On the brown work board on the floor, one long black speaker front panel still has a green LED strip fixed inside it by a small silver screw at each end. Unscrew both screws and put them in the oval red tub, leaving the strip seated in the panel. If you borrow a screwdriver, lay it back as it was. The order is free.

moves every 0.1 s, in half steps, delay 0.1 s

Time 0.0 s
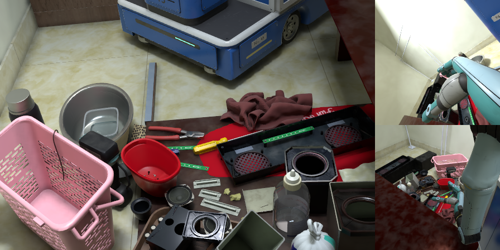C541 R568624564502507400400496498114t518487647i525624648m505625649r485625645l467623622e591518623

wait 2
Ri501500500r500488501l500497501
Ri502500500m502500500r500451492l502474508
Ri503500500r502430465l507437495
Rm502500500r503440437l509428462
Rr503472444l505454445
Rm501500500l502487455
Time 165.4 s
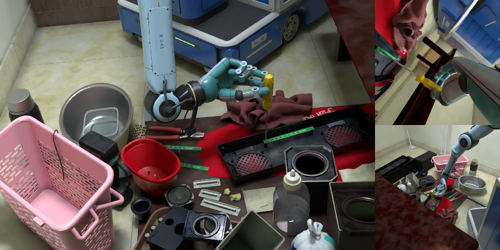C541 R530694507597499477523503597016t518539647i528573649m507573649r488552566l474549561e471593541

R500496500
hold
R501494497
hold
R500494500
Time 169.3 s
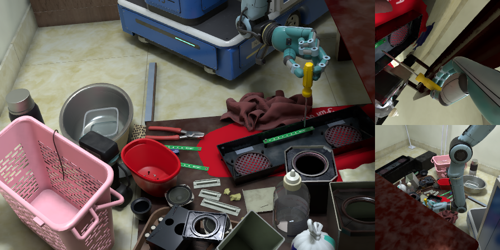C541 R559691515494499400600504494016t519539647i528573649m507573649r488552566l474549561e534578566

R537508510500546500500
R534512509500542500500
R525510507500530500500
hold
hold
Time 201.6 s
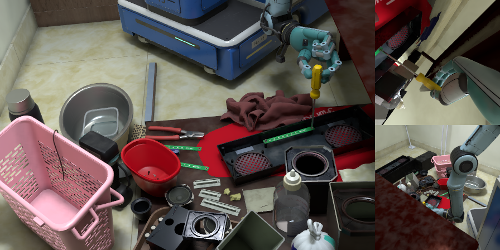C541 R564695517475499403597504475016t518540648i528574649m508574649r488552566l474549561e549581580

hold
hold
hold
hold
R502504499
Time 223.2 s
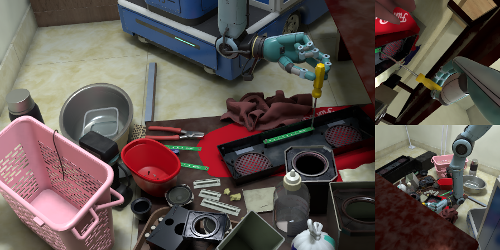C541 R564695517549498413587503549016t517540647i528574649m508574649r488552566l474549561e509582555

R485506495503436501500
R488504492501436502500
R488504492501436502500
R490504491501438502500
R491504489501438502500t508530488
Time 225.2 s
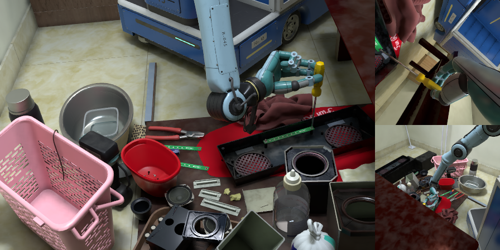C541 R563694517600498494506504600016t519540648i528574649m508574649r488552566l474549561e496596544

R500500511501546502500
R500500511501546502500
R502500510500546500500
R502500510500546500500
R504500509500546500500
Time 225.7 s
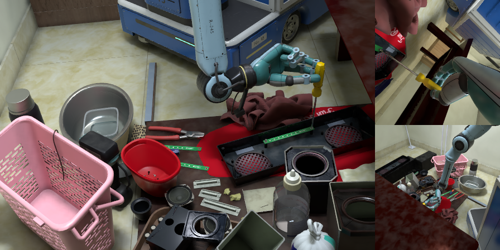C541 R563694517592499460540504592016t519540648i528574649m508574649r488552566l474549561e494586545

R504500509500546500500
R504500509502548499500
R504500509502548499500
R506500508500548500500
R508500508500546500500
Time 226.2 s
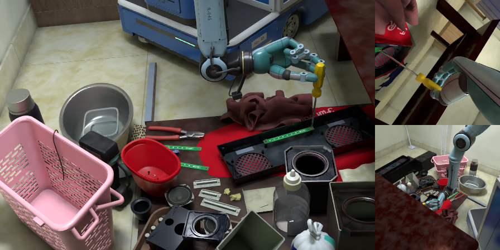C541 R563694517575499433566503575016t519539648i528574649m508574649r488552566l474549561e497582548

R508500508500546500500
R508500508499548498500
R508500508499548498500
R509500507499548498500
R509498505500548500500
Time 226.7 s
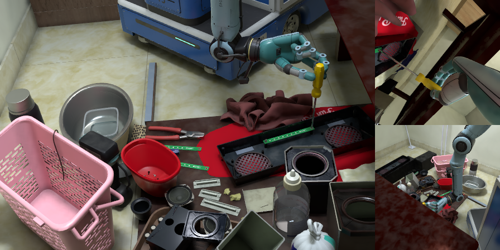C541 R564694518547499412588503547016t519539648i528574649m508574649r488552566l474549561e508581554

R510498504500548500500
R510500502498548501500
R510500504497548499500
R510500504497548499500
R510498504499548498500
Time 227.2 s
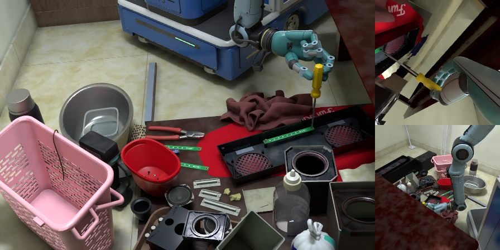C541 R564694517514499401599504514016t519539648i528574649m508573649r488552566l474549561e527581564

R512498502499550498500t505531487
R513500499499550498500
R513500499499550498500
R513498501500548500500
R512498502500544500500
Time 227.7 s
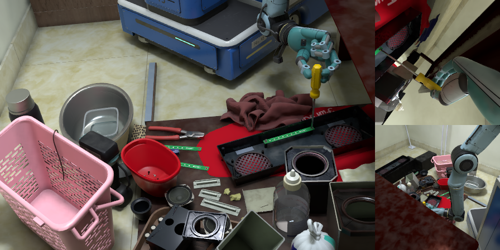C541 R564694517475499403597504475016t519539648i528574649m508573649r488552566l474549561e549581580

R511498500500532500500
hold
R504500500499506498500
hold
hold
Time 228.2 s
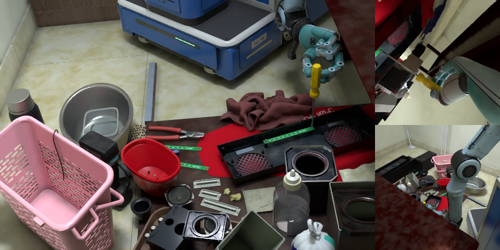C541 R565694518462499407592504462016t519539648i528574649m508573649r488552566l474549561e555581585

hold
R502504499
R500506500500496500500
R496506502500480500500
R490506502500460500500
R486506504500446500500
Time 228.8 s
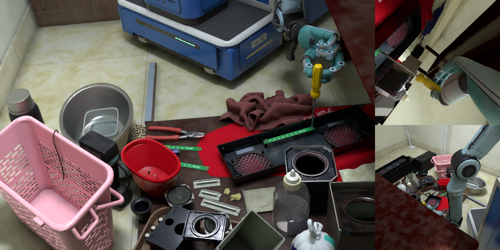C541 R565695517468499405595503468016t518539648i528574649m508574649r488552566l474549561e553581584

R484506504500440500500
R484506504500440500500
R484506504502438499500
R484504503502438499500
R484504503502436499500
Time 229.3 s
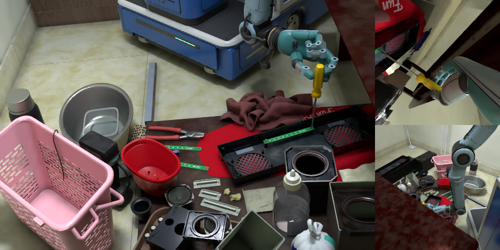C541 R565695517510499401599503510016t517540647i528574649m508574649r488552566l474549561e534582569

R483504501500436500500
R484504498500436500500
R484504498501436502500
R485504495501436502500
R487504495501436502500
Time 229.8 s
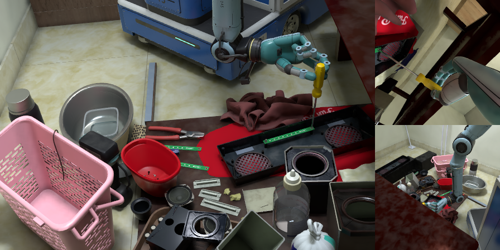C541 R564695518553498415585503553016t517540647i528574649m508574649r488552566l474549561e509582555

R488504492501436502500
R488504492501436502500
R488504492503438501500
R489504489503438501500
R494504490501438502500
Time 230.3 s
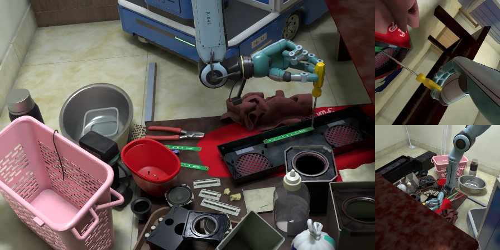C541 R563695517585498448552503585016t518540647i528574649m508574649r488552566l474549561e495584547

R494504490501438502500
R495504489501438502500
R495506489501438502500
R498504490500442500500
R498502494500460500500t507530488
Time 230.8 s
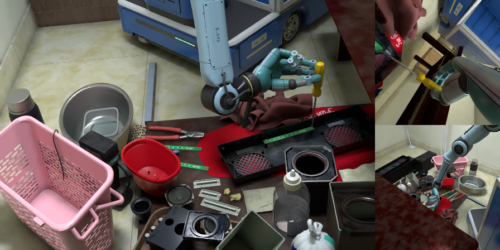C541 R563695517600498491509503599016t518540647i528574650m508574649r488552566l474549561e495594544

R498500501
hold
R501500502499500503500
hold
hold
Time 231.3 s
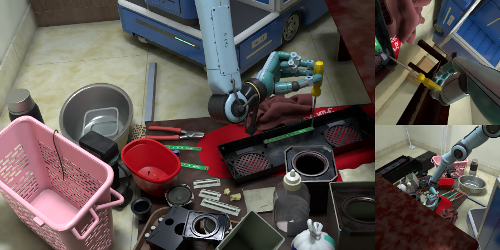C541 R563694517600499503497504600016t518540647i528574650m508574649r488552566l474549561e496600545

hold
R499502503500502500500
R500502504502516499500
R501500508502530499500
R500500511500540500500
R500500511500546500500
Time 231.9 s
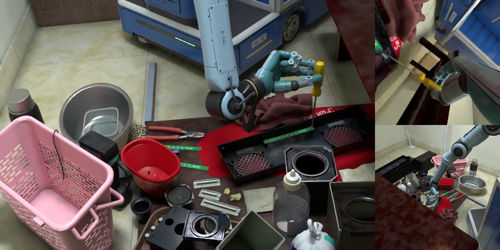C541 R563694517600499495505503600016t518540647i528574649m508574649r488552566l474549561e496596544

R500500511500546500500
R500500511500546500500
R502500510500546500500
R502500510500548500500
R504500509500548500500
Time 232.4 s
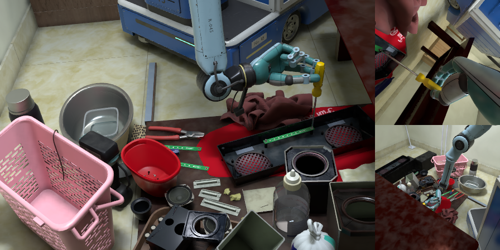C541 R563694517592499461539504592016t519539648i528574649m508574649r488552566l474549561e494586545

R504500509500546500500
R506500508500546500500
R506500508500546500500
R508500508500548500500
R508500508500548500500
